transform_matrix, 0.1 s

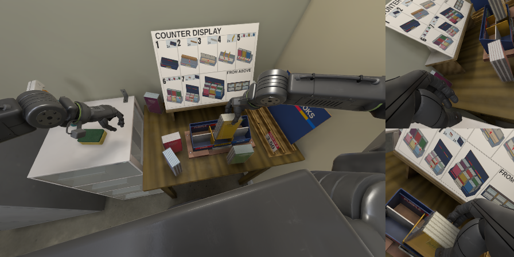R 387 -244 177, -20 16 -97, 97 -8 -21, 34, tips 12 16 104, 20 63 105, 5 63 105, -9 36 47, -18 35 43. L 462 179 179, 0 0 -100, -64 77 0, 13, tips 13 -27 105, 20 -52 106, 5 -52 105, -8 -34 55, -18 -32 50. Base. Head -15 57. Camera 121 -19 592, 53 -14 -84, -26 -97 0
right matrix: 0.113 0.974 -0.197 0.387 0.984 -0.081 0.160 -0.244 0.140 -0.212 -0.967 0.177; gripper: 0.034; thumb: 0.012 0.016 0.104; index: 0.020 0.063 0.105; middle: 0.005 0.063 0.105; ring: -0.009 0.036 0.047; little: -0.018 0.035 0.043
left matrix: -0.769 -0.639 -0.004 0.462 -0.639 0.769 0.000 0.179 0.004 0.002 -1.000 0.179; gripper: 0.013; thumb: 0.013 -0.027 0.105; index: 0.020 -0.052 0.106; middle: 0.005 -0.052 0.105; ring: -0.008 -0.034 0.055; little: -0.018 -0.032 0.050
base: 0.000 0.000 0.000
head: -0.264 0.993

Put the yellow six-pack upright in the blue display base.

right matrix: 0.113 0.974 -0.197 0.388 0.984 -0.082 0.160 -0.245 0.140 -0.212 -0.967 0.173; gripper: 0.019; thumb: 0.013 0.031 0.101; index: 0.020 0.055 0.104; middle: 0.005 0.055 0.103; ring: -0.009 0.035 0.047
left matrix: -0.769 -0.639 -0.004 0.462 -0.639 0.769 -0.001 0.179 0.004 0.002 -1.000 0.179; thumb: 0.013 -0.026 0.105; middle: 0.004 -0.052 0.105; little: -0.017 -0.032 0.049
base: 0.000 0.000 0.001
head: -0.262 0.992
